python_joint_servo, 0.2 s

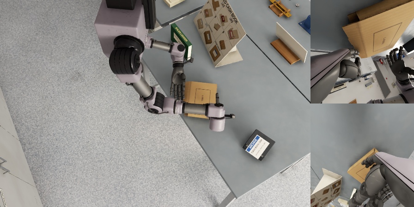R joints 12 -1 82 48 -97 89, 452 -67 132, -11 99 -7, 1 -7 -100, 96, tips 15 -13 123, 26 105 124, 5 107 126, -16 107 122, -40 102 103. L joints -25 -5 101 73 -76 90, 267 -1 124, 30 -88 37, 6 40 91, 36, tips 26 -84 91, 29 -132 107, 5 -137 117, -19 -136 106, -44 -122 85. Torso joints 614. Base. Camera 317 -881 1581, -12 46 -88, 99 17 -5
right.servo_j([0.215, -0.022, 1.424, 0.836, -1.692, 1.554])
right.gripper.move(0.096)
right.move_thumb(0.015, -0.013, 0.123)
right.move_index(0.026, 0.105, 0.124)
right.move_middle(0.005, 0.107, 0.126)
right.move_ring(-0.016, 0.107, 0.122)
right.move_little(-0.040, 0.102, 0.103)
left.servo_j([-0.433, -0.086, 1.767, 1.277, -1.331, 1.567])
left.gripper.move(0.036)
left.move_thumb(0.026, -0.084, 0.091)
left.move_index(0.029, -0.132, 0.107)
left.move_middle(0.005, -0.137, 0.117)
left.move_ring(-0.019, -0.136, 0.106)
left.move_little(-0.044, -0.122, 0.085)
torso.move(0.614)
base.move(0.000, 0.000, 0.000)

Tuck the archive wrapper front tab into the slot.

right.servo_j([0.341, -0.049, 1.229, 0.830, -1.605, 1.540])
right.move_index(0.026, 0.106, 0.124)
right.move_middle(0.005, 0.107, 0.125)
right.move_little(-0.040, 0.101, 0.103)
left.servo_j([-0.430, -0.086, 1.754, 1.278, -1.326, 1.555])
left.gripper.move(0.041)
left.move_thumb(0.026, -0.084, 0.090)
left.move_index(0.030, -0.141, 0.099)
left.move_middle(0.005, -0.138, 0.117)
left.move_little(-0.045, -0.122, 0.085)
